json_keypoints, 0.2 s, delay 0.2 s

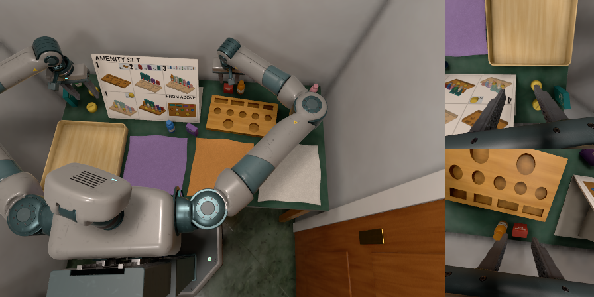R 661 -326 123, 20 -2 -98, 11 99 0, 53. L 561 245 195, 0 0 -100, -6 100 0, 65. Base. Camera -30 -275 1161, 34 -1 -94, -3 -100 0
{"right": {"points": [636.2, -323.9, 240.8, 656.7, -362.3, 123.1, 664.6, -289.7, 123.5]}, "left": {"points": [561.2, 245.4, 314.6, 558.6, 287.3, 194.4, 564.0, 202.4, 194.8]}, "base": [0.0, 0.0, 0.000]}

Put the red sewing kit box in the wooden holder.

{"right": {"points": [641.8, -323.6, 213.0, 662.9, -360.8, 95.5, 670.7, -291.2, 95.8]}, "left": {"points": [603.9, 347.7, 305.4, 601.0, 382.9, 185.3, 608.1, 312.3, 185.4]}}
